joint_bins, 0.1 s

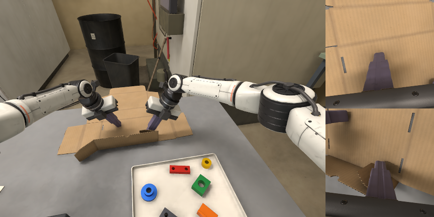R joints 82 15 -101 49 119 -61 24, 599 -30 31, 0 48 -88, 1 -88 -48, 0. L joints 82 10 -107 34 114 -54 18, 690 101 17, 25 -31 -92, -3 -95 31, 0. Torso joints 355. Base. Head -10 40. Camera 151 -15 534, 76 -13 -64, -17 -98 0

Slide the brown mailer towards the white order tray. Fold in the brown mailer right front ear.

136 121 125 116 133 114 128 0 128 128 128 128 128 128 128 0 128 128 128 128 128 128
